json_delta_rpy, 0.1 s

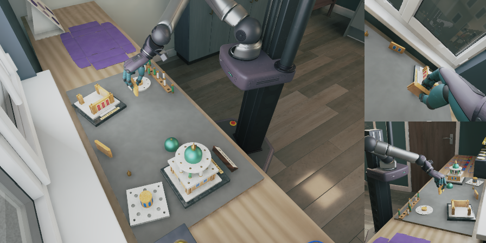R 580 25 134, 19 1 -98, 96 23 18, 7, tips 15 34 124, 24 56 125, 6 56 126, -10 43 56, -22 42 51. Base. Camera 603 901 798, -18 -66 -73, -96 27 -1

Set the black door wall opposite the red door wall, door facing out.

{"arm": {"position": {"x": 14.0, "y": -4.8, "z": 1.1}, "rotation": {"roll": 0.6, "pitch": 0.7, "yaw": -3.8}, "grip": 0.00}}
